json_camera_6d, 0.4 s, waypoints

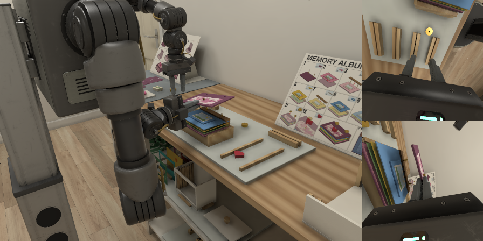R 51 -58 1000, 74 -32 59, -15 -93 -33, 3. L -13 -129 1204, 6 91 41, -84 26 -47, 36. Base. Camera 512, -5 -91 -41
{"right": {"position": [0.051, -0.058, 1.000], "rotation": [-0.657, -0.154, 0.738, -0.149, -0.933, -0.327], "gripper": 0.003}, "left": {"position": [-0.013, -0.129, 1.204], "rotation": [0.536, 0.319, -0.782, -0.843, 0.262, -0.470], "gripper": 0.036}, "base": [0.000, 0.000, 0.000]}

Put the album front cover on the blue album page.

{"right": {"position": [0.034, -0.023, 1.015], "rotation": [-0.543, -0.321, 0.776, -0.055, -0.908, -0.415], "gripper": 0.000}, "left": {"position": [-0.012, -0.129, 1.204], "rotation": [0.536, 0.319, -0.782, -0.843, 0.262, -0.471], "gripper": 0.036}, "base": [0.000, 0.000, 0.001]}
